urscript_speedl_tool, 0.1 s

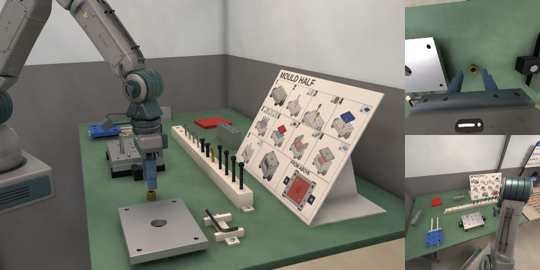R -134 362 846, 0 100 0, -32 0 95, 44. Base. Camera 1263, -1 29 96, 100 3 0

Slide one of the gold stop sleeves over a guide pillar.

speedl(in_tool([0.000, 0.000, 0.000, 0.00, 0.00, 0.00]), a=5)
rq_move(153)
set_base([0.000, 0.000, 0.00])
